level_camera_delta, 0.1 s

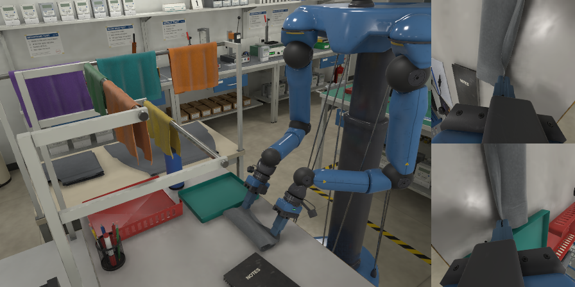R 84 805 1030, -47 83 -28, -72 -55 -43, 2. L 177 805 873, -47 84 -28, 72 55 43, 2. Base. Camera 834, -2 45 89, 100 5 0

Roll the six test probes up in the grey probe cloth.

R499506500499500502498 L498506499499500501503
